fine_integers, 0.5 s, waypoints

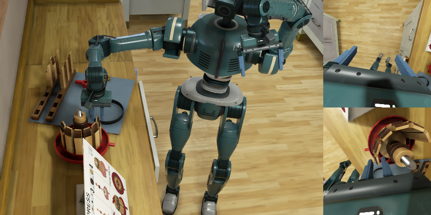R 468 -435 1131, 0 0 -100, 21 -98 0, 24. L 459 126 1473, 18 30 -94, 20 -94 -26, 110. Base. Camera 1571 -54 2239, -74 -9 -67, -18 98 7
46833,-43486,113130,-31241,-3249,-53,2400,45865,12567,147258,-28312,-2512,-3005,11000,0,0,0

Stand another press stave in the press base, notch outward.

41251,-48094,116456,-31340,-2986,-16,2400,45882,12572,147244,-28314,-2513,-3006,11000,6,6,-1
